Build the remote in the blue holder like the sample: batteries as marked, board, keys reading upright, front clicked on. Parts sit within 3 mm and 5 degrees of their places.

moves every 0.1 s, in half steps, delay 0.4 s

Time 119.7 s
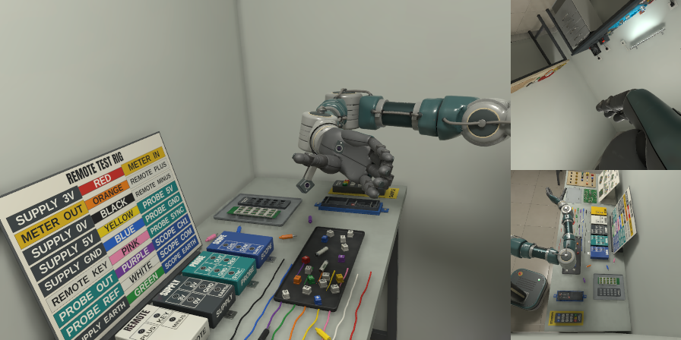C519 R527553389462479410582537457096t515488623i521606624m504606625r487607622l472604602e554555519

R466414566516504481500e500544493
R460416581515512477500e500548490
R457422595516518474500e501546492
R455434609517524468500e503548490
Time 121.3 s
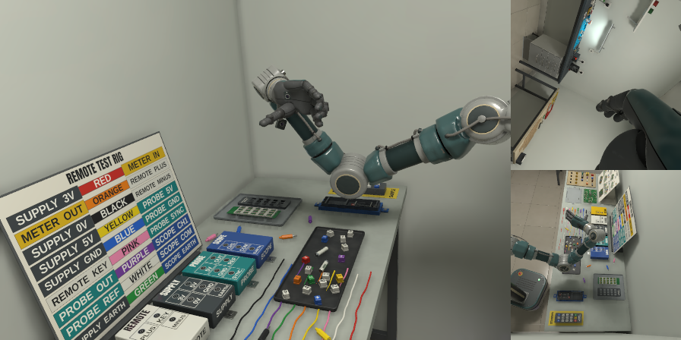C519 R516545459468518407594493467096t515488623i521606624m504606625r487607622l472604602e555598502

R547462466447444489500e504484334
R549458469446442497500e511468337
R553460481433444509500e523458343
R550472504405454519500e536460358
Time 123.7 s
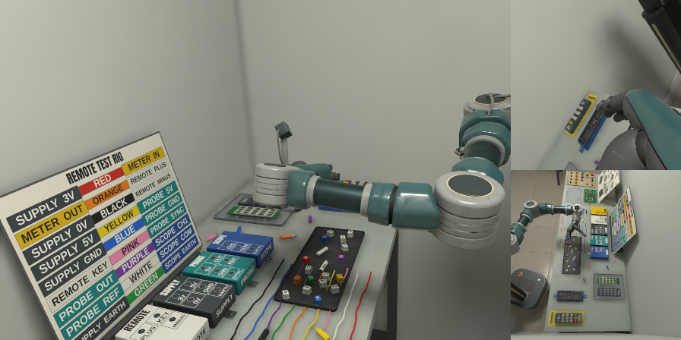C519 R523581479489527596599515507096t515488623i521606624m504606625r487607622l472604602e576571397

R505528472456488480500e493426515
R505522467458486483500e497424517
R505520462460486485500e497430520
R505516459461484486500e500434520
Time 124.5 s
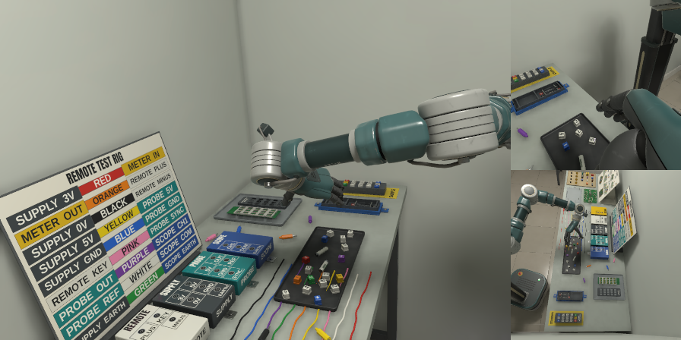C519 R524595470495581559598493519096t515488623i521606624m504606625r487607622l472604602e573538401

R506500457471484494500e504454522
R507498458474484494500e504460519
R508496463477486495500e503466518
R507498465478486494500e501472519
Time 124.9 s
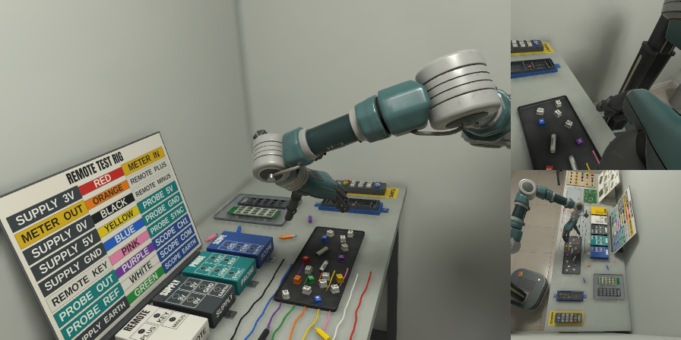C519 R524598460496593536594491532096t515488623i521606624m504606625r487607622l472604602e574527405

R507496468482488496500e501474519
R506494471483490497500
R506492474486490498500
R506494478486492498500
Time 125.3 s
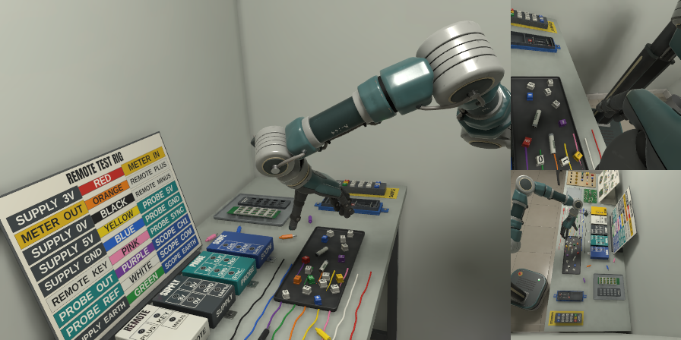C519 R525598451498598518590494544096t515488623i521606624m504606625r487607622l472604602e576518408

R504496482489494498500e498486511
R505496489492496499500e495488511
R504498492e497494507
R504496495498498501500
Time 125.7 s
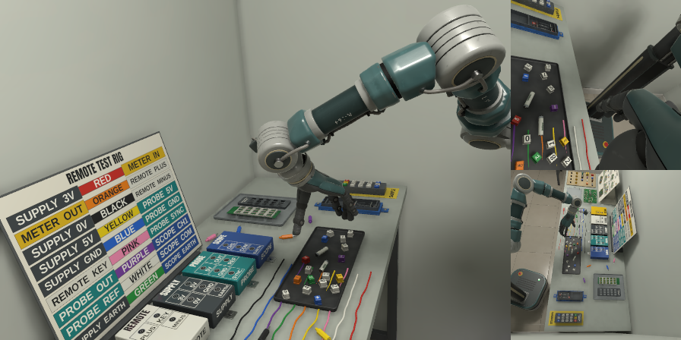C519 R526597444499600506586497551096t515488623i521606624m504606625r487607622l472604602e577513411

R503498498
hold
hold
hold
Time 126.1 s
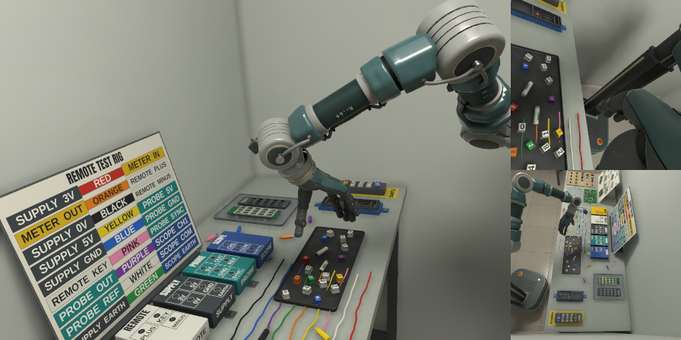C519 R526596441500600500584500554096t515488623i521606624m504606625r487607622l472604602e577511412

hold
R506498501
hold
R506498501
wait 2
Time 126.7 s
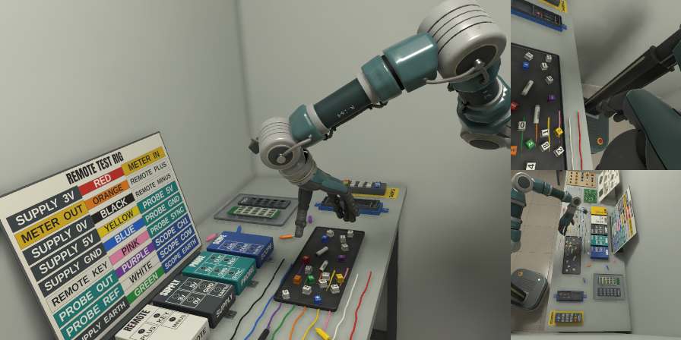C519 R526596441500600500584500554096t515488623i521606624m504606625r487607622l472604602e578510412

R503498500
Ri499500500m500496500
Ri498500500m500476497r500484501l500495502
Ri496500500m501449480r500456492l502471507
Ri495500500m502445456r502438465l506442491
Rm502466457r503453448l507442463
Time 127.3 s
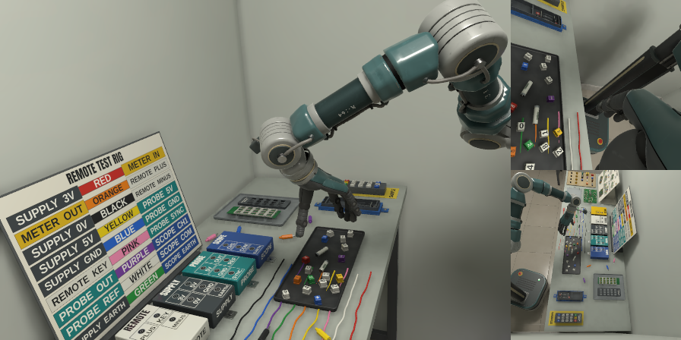C519 R527596441500600500584500554096t515488623i521606624m504606625r487607622l472604602e578510412

Rm501488474r502479458l505468455
Rm500497492l501493467
Rm500499495l500500489
Rt500501500i500498500r500500496l500500495
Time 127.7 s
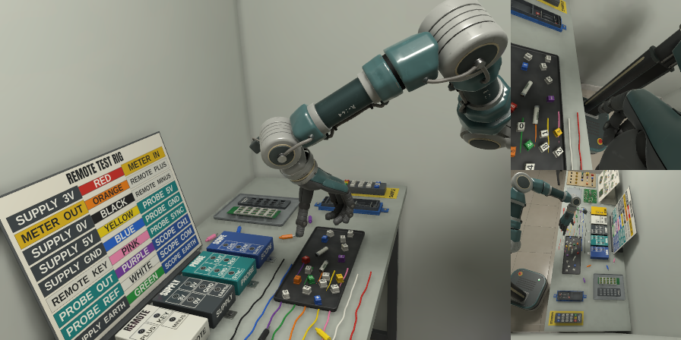C519 R527596441500600500584500554074t515488623i516605624m505548594r488549601l475557603e578510412

R503492508500510500500t500507501i500493501e487494517
R504486516500524500500t500512501i500488500r500501497e480488527
R506494535500540500500t500515501i500492499
R507514551500552500500t500513500
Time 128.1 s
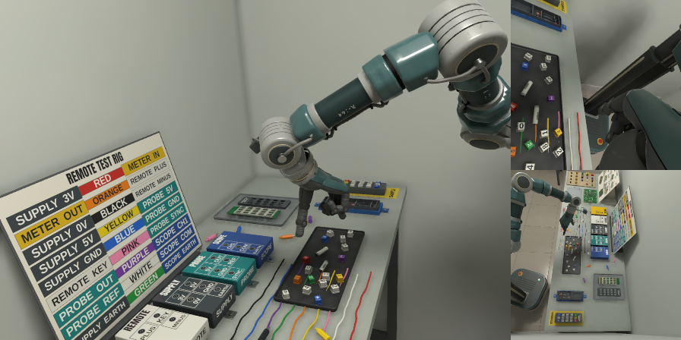C519 R527596441500600500584500554071t515488623i515604624m506543576r490540570l479538562e578510412

R509544570500560500500t500513500i500494499
R509566585498562501500t500513500i500489500
R511584591498562501500t500513500i500487500
R512592585500562500500t500510500i500487500
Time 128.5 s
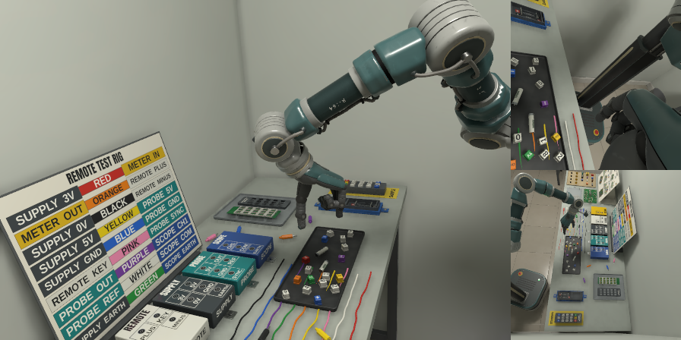C519 R527595446500600500593500537050t515502624i515590626m506544575r490540566l478539560e575508416

R510594562500560500500t500509500i500488500e429550563
R507590537501560502500t500508500i500489500
R506574515500550503500t500508500i500496500
R505558506501538502500t500503500i500496500
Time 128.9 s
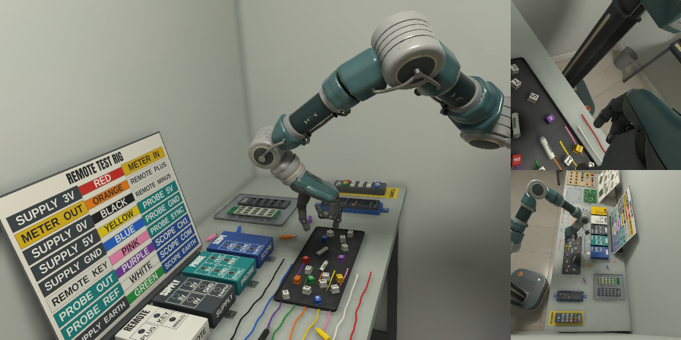C519 R528609462500600500600500495029t515517624i515578625m506544575r490540566l478539560e563513425

R504532499498520501500t500503500i500497500
R502512499498508501500t501508498i501490498m500500499r500500499l501500499
Rt500501500i500499500r501500500l501500500
Rt500508498i500492498r500500499
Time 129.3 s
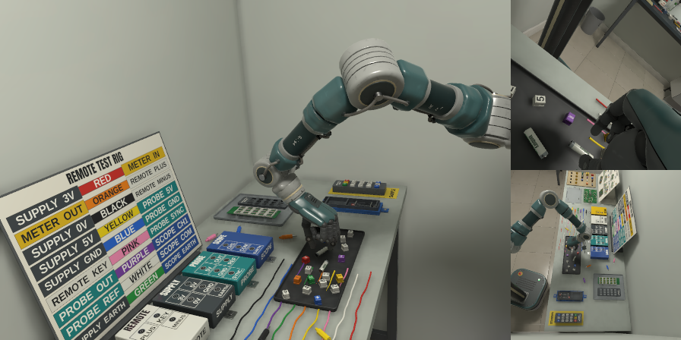C519 R529626469500600500591500458014t515527624i516567625m506543575r490540566l478539560e551523436

Rt502520493i503481493m500500497r500500497l500501498
R504504495t499498501i499503501m500500501r500500501l500500501
R503516483r500500501l500500501
R504526478501498502500m500500502
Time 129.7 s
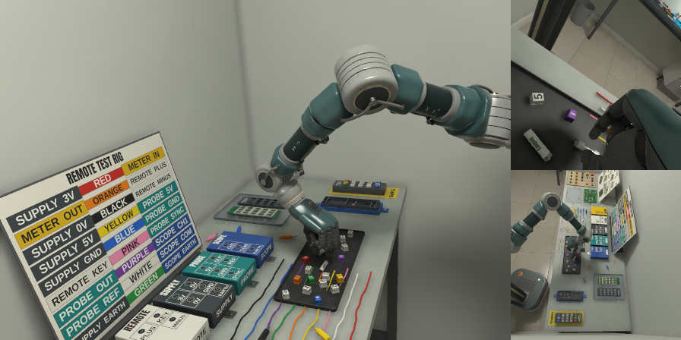C519 R529629469500600500588500453007t516531624i516562625m506543574r490540566l479539559e549525438

R503528483
R504524495
R503520500
R504514502500500500500
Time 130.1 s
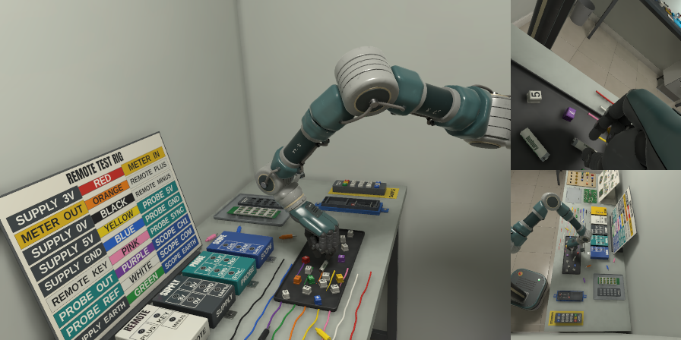C519 R529631467500600500588500453006t515532624i516562625m506543574r490540566l479539560e549526438

R503506500
hold
hold
Rt500506499i500496500
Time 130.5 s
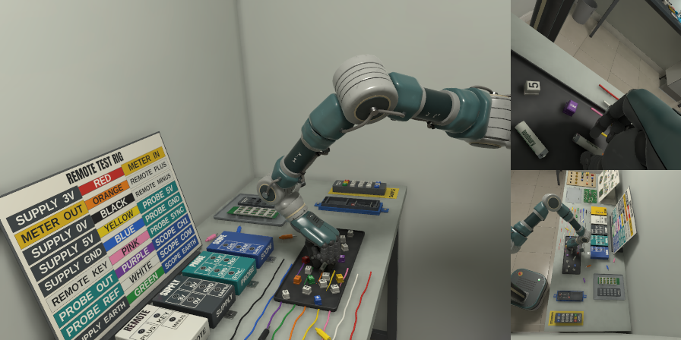C519 R529636465500600500589500454009t515530625i515564625m506544575r490540566l479539560e548529436

hold
Rt500506500i500495500
Ri501494500
Rt500503501i501494500
Rt500505500i501492500
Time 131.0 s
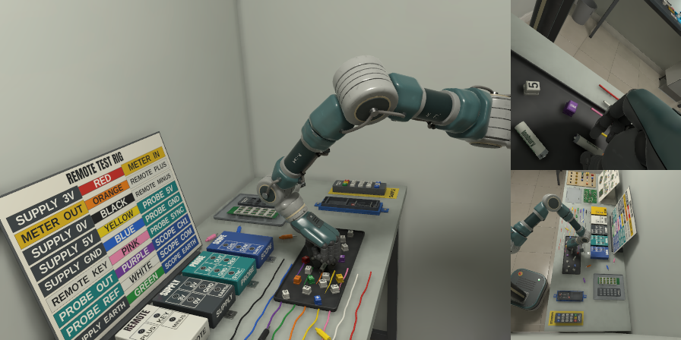C519 R530636465500600500589500454008t515530625i515563625m506544575r490540566l479539560e548530436

Rt500505500i501491499
Rt500503499i501492498
Rt500503498m500500498r500500499l500500499
Rt501503498m500500497r500500498l500500498
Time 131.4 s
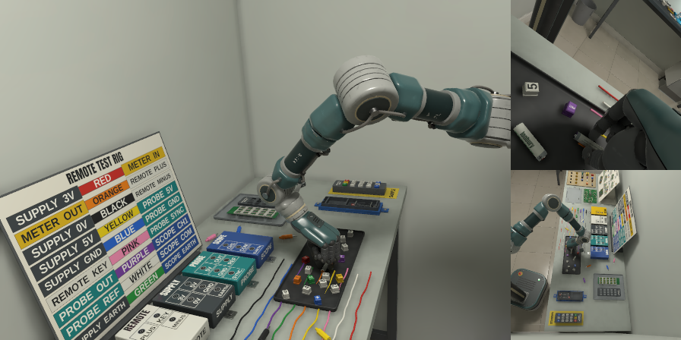C519 R530636465500600500589500454001t515536625i515560627m506543574r490540566l479539560e548530436

R500506503r500500497
R500500503m500500498l500501498
R500494503
R501482502
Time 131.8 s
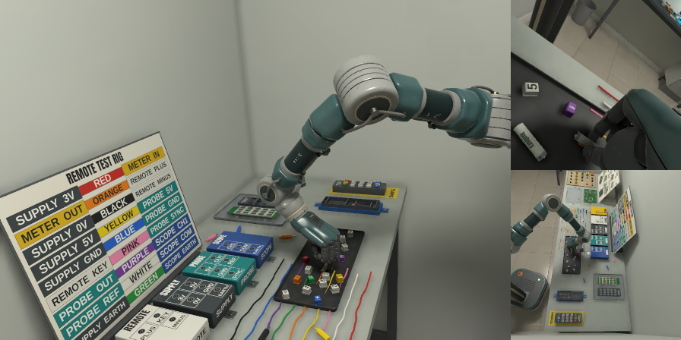C519 R530636465501600500589499454000t515538625i515559627m506543574r490540566l479539560e548530437

R505468504500504500500
R510458507502516499500
R518456524503530498500
R531460554504544499500
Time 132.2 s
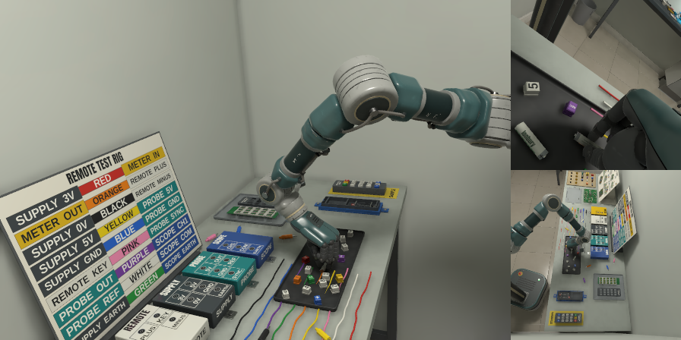C519 R529635465500600500589500454000t515537624i516558627m506544571r490540563l478540557e548530437

R545466583503552498500
R560474607505554496500
R565478618504554495500
R569484623504554495500
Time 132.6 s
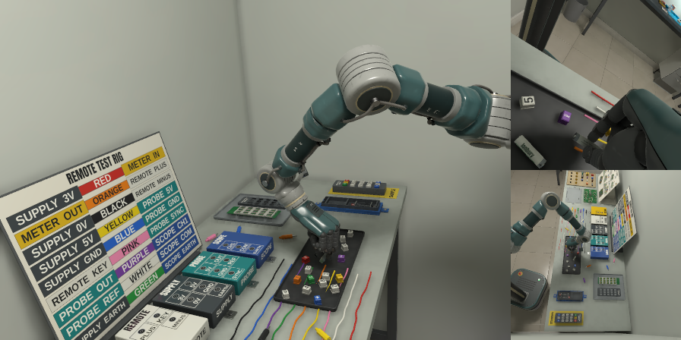C519 R531628467501600501584500445000t515537624i516557627m506544571r490540563l478540557e550525437

R569488623504554495500e480508606
R570492625504554495500e482518612
R570496625503554493500
R568500626501554494500
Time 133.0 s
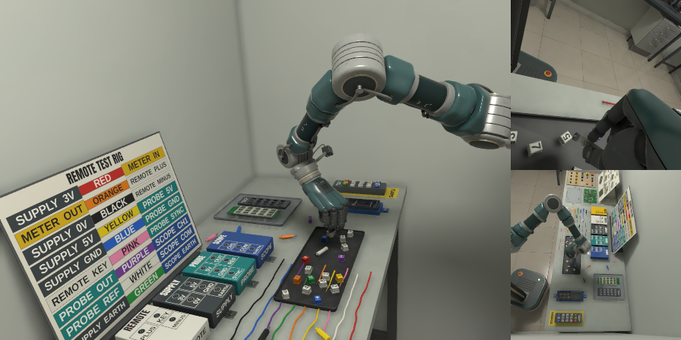C519 R541623487504600503558500419000t515537624i516557627m506544571r490540563l478540557e548521450

R567504624501554494500
R569508623501554494500
R564514614501554494500
R554520592501554494500
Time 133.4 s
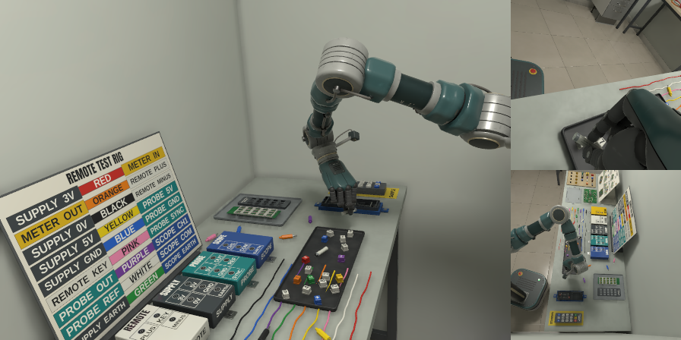C519 R554621511509600502524500403000t515537624i516557627m506544571r490540563l478540557e544523471

R536524563501548494500
R520528535500536497500
R509526516502524499500
hold
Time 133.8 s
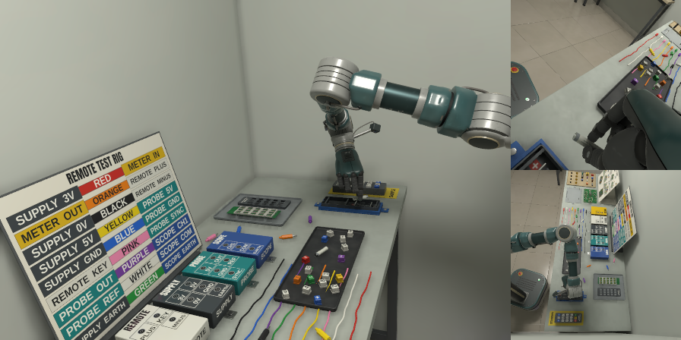C519 R567623536513599497486499401000t515537624i516557627m506544571r490540563l478540557e545534496

R502504499
hold
R500500497
hold
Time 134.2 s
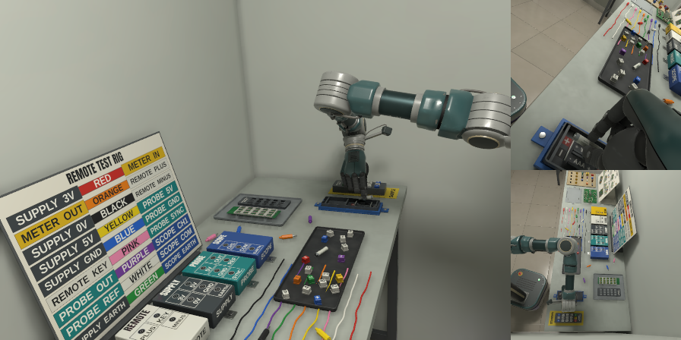C519 R573628545515599493460500408000t515537624i516557627m506544571r490540563l478540557e548542507

R493502497498500497500
R485506496495498496500
R486510498495498496500
R493512497
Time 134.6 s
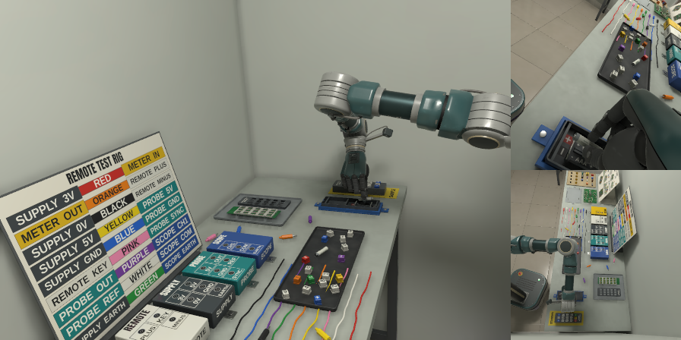C519 R573629545515599494459500409000t515537624i516557627m506544571r490540563l478540557e548542507

R500512497
R500510497
R498506501
R494504502
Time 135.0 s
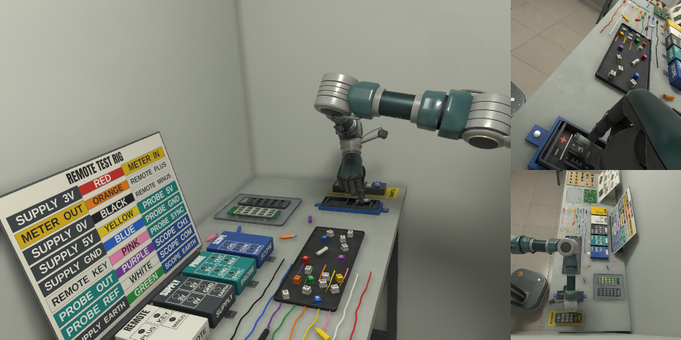C519 R570630545517598491460499408000t515537624i516557627m506544571r490540563l478540557e548542508

R496502501503500508500
R502502499507500517500
R508500497510500520500
R508502497510500520500
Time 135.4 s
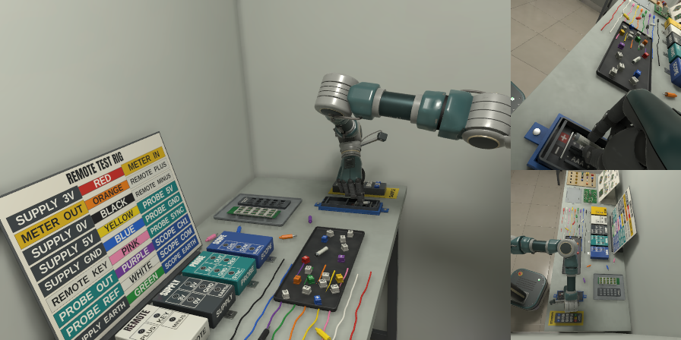C519 R570632545517598491460499408000t515537624i516557627m506544571r490540563l478540557e549543509

R505502496507500513500
hold
hold
R502498499t499503499
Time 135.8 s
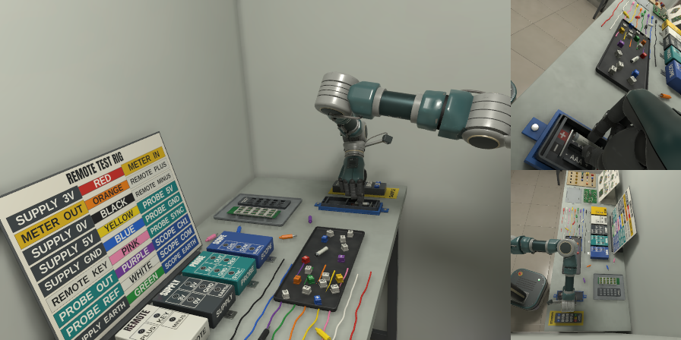C519 R570633545507600496460499408000t516537624i516557627m506544571r490540563l478540557e549543508

R502496499t499501500i500498500
R502488499t500499500i500501500
R500480497i500501500
R500482497t501498500i500502499
Rt500494500i499509499m500500501r500500501l500500501
Rt500496500i499509499m500500502r500500502
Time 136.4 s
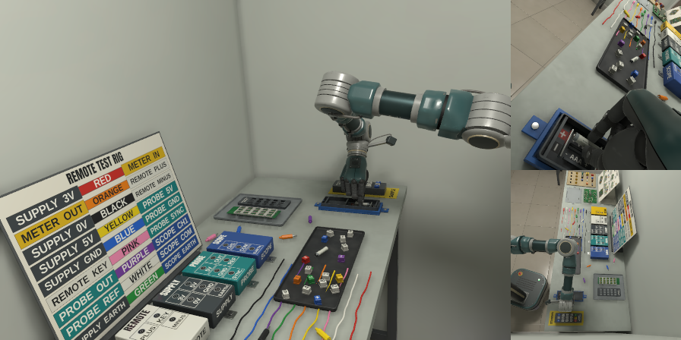C519 R570633545503600498460499409000t515537624i516557627m506543571r490540563l478540557e549542508

Ri499505499m500500503
R502500499r500500502l500500501
hold
hold
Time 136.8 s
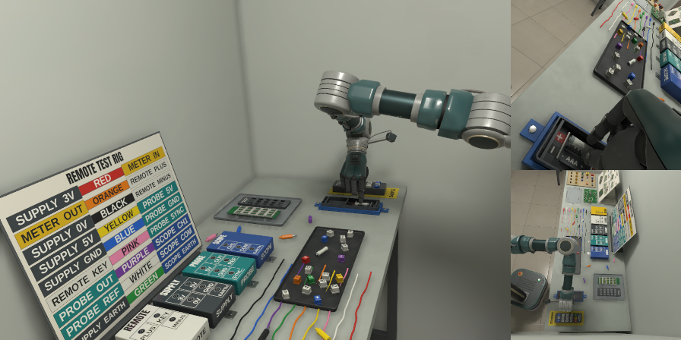C519 R570630545503600498460499409001t516534624i516557627m506543571r490540563l478540557e548541507

R500500497
Rl501499501
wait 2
Rt499505500i501493500
hold
Rt500505500i501492499
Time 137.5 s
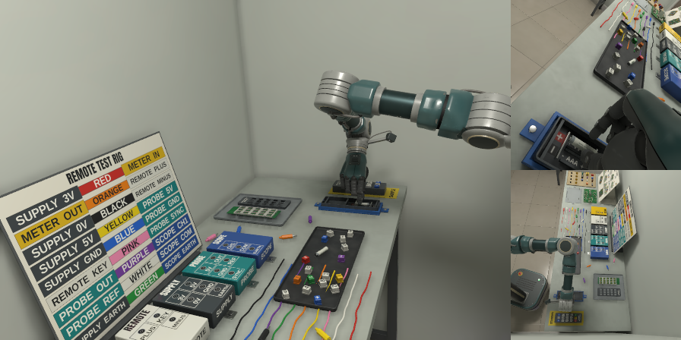C519 R570630545503600498460499409006t516532624i515562626m506543574r490540566l479539559e548541507

Rt500505500i501493499
Rt500504500
Rt500505500
R503500498500500503500t500502499i500497499
R506500495504500505500t500507498i501492498m500500499r500500499l500500499
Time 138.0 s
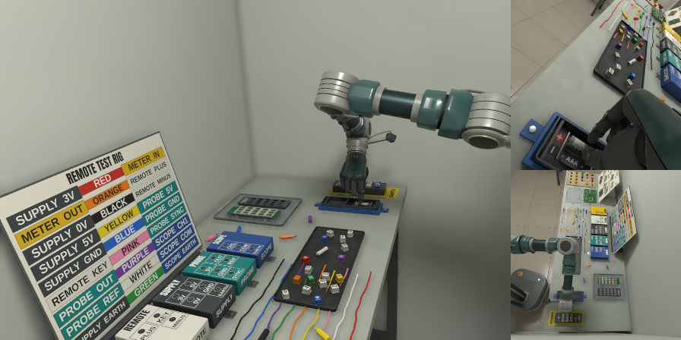C519 R570630545503600498460499409000t515536624i516555626m506543574r490540566l479539559e548541507

R508504494505502506500m500500497r500500497l500500497
R505508496t501505498i501495498
R503514498t500505499i500498499m500500497r500500497
R502518499t500504499i500501500m500500499r500501499
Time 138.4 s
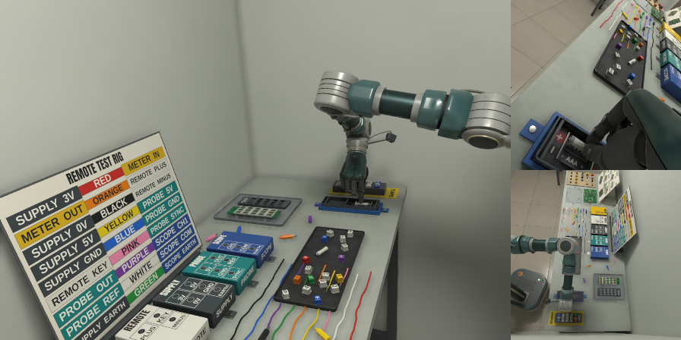C519 R570630545503600498460499409000t515540625i516552626m506543574r490540566l479539559e548541507

R502520499t501511497i501492497
R500522500m500500499r500501499l500501499
R500518500
R500506500m500500498
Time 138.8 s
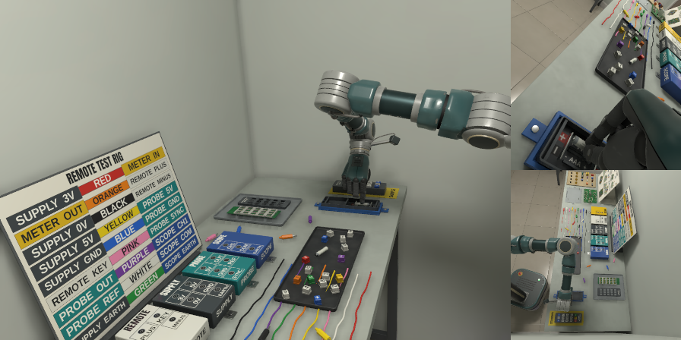C519 R570632544500600500459500409000t515538625i517549625m506544571r490540563l479539557e549541507

R502500499
hold
Rt501512497r500500499
hold
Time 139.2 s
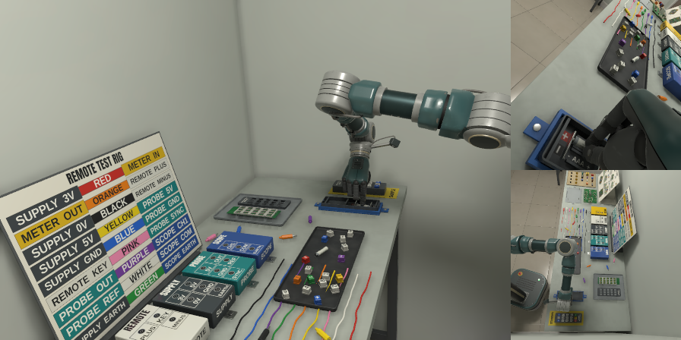C519 R570634544500600500459500409000t515538625i517548624m506544570r490541562l478540556e549542508

hold
R502488499
R499472496500496500500t501507497i500498499m500500501r500500501
R492458486500482500500t501498499i499508501m500500504r500499503l501499502
R481452467500466500500t501492499i498516501m500500506r500498504l501498503
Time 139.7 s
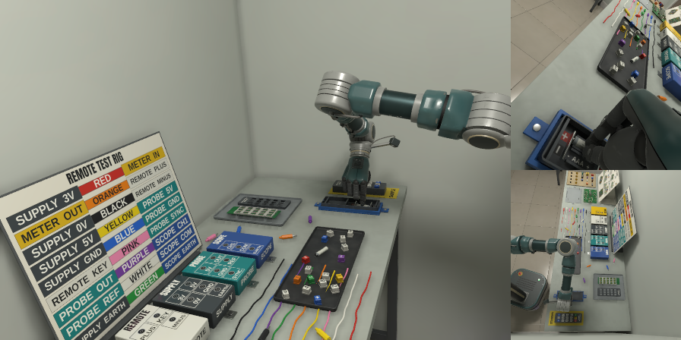C519 R570633544500600500459500409000t515538625i517548624m506544568r490541561l478540555e549542508

R461456435500454500500t501492500i498518502
R440466406500448500500i499511499r500500502l500500502
R427476388500446500500t500497500
R426486386500446500500r499501501
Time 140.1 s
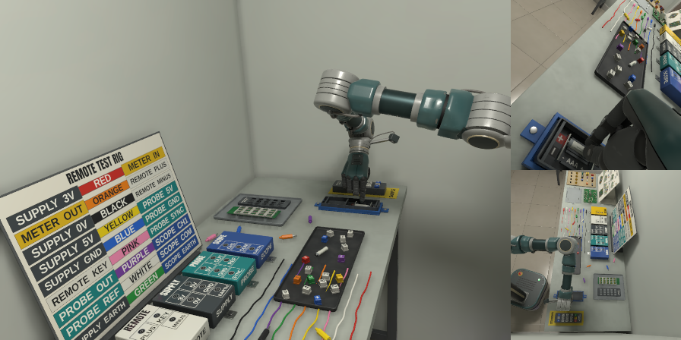C519 R570629544500600500463499407000t515537625i517549625m506543570r491541562l479540556e548540505

R426494386500446500500
R426500386500446500500
R426504386500446500500
R428510389500448500500
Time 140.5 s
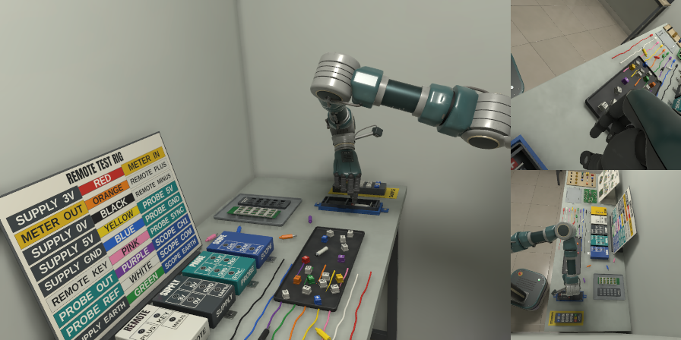C519 R559622527500600500496500400009t515530625i515564625m506544574r491540565l479539559e544528487

R436518401499448498500
R448524417497448500500
R465530444498458501500
R479532468498470501500
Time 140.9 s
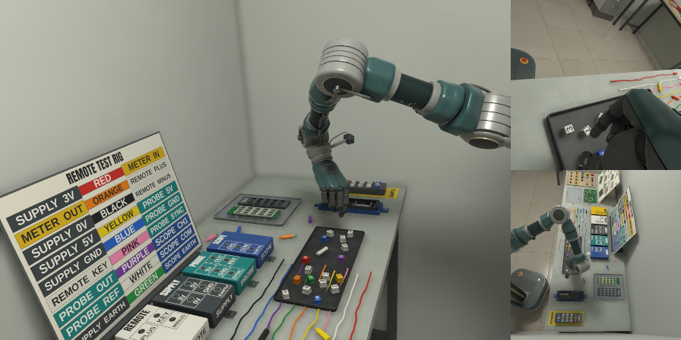C519 R544622505500600500534500406009t515530625i515564625m506544574r490540566l479539559e545522466

R493522487500484500500
hold
R503500500
hold
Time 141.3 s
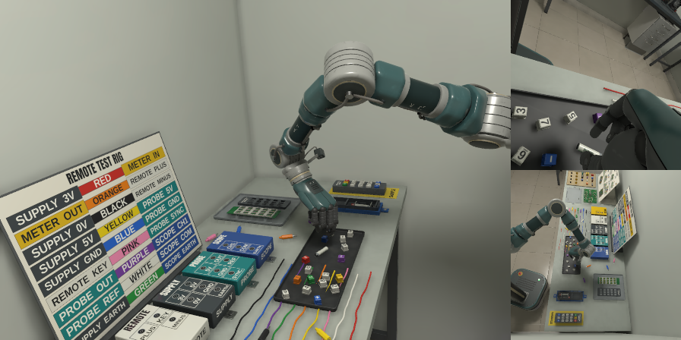C519 R532626487500600500564500423009t515530625i515564625m506544574r490540566l479539559e545524453

hold
hold
hold
R504498502
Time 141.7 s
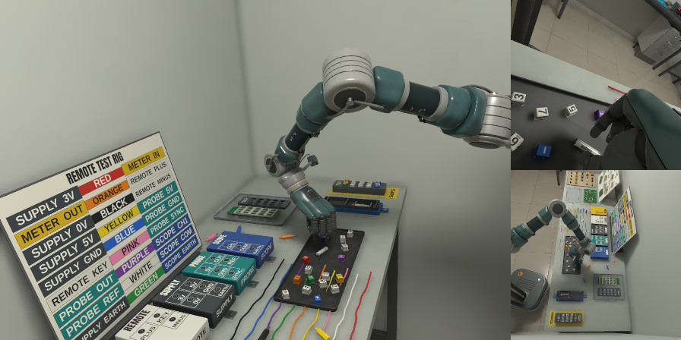C519 R531629486501600500569500428009t515530625i515564625m506544574r490540566l479539559e544527452

hold
hold
R503498500
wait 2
R503482500
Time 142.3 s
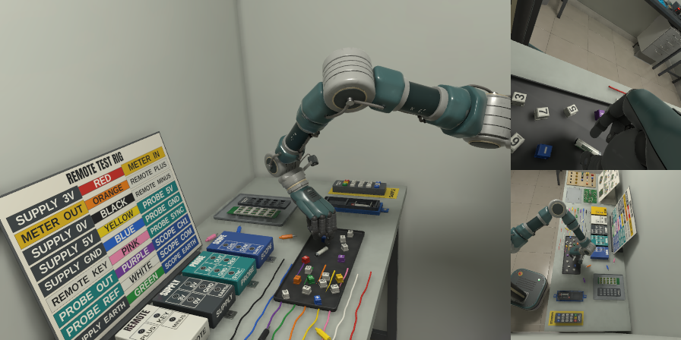C519 R531629486501600500569500427009t515530625i515564625m506544574r490540566l479539559e544527452

R502464499
R489450491
R472450481
R449466467
R436490459
R443514465
R462524478
